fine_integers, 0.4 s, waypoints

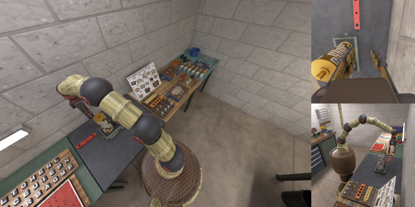R 739 134 240, -2 0 -100, 100 -1 -2, 50. Base. Camera 30 136 960, 39 -48 -79, -77 -64 1
73867,13445,24035,-22289,-22008,217,4964,0,0,0

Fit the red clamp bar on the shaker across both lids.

72238,20181,16206,-22433,-21880,105,4964,-2,1,-1
